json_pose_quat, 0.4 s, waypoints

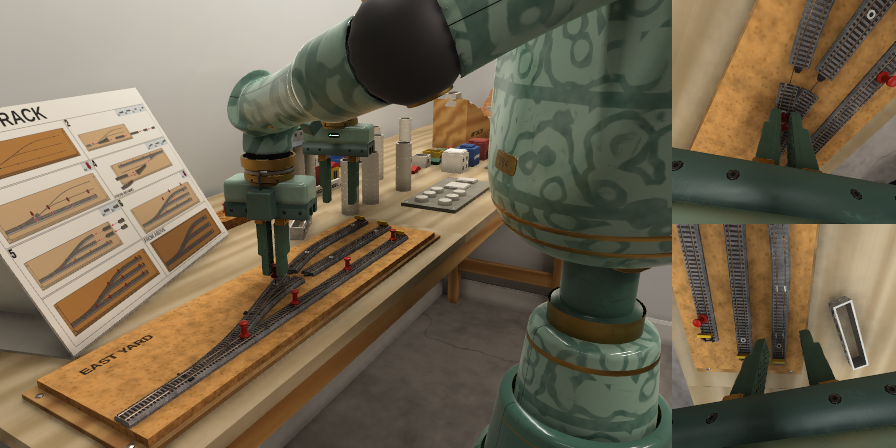R 332 -241 68, 1 0 -100, 91 -40 1, 34. L 445 -34 33, 0 0 -100, -94 34 0, 9. Base. Camera 434 662 318, -10 -94 -31, -99 11 -3
{"right": {"position": [0.332, -0.241, 0.068], "rotation": [0.001, 0.838, 0.546, 0.003], "gripper": 0.034}, "left": {"position": [0.445, -0.034, 0.033], "rotation": [0.001, -0.576, 0.818, -0.002], "gripper": 0.009}, "base": [0.000, 0.000, 0.000]}

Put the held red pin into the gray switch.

{"right": {"position": [0.333, -0.241, 0.068]}, "left": {"position": [0.445, -0.033, 0.021], "gripper": 0.000}}
